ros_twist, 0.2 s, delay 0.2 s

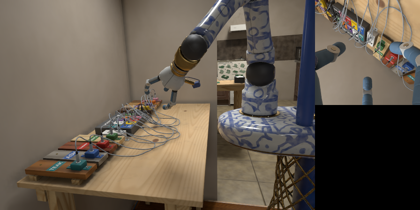R 442 198 241, 56 -51 -65, 36 86 -37, 80, tips 0 -48 147, 42 24 147, -42 24 147. Base. Camera 248 988 395, 25 -94 -23, -97 -24 -6

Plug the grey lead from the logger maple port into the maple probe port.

finished: true
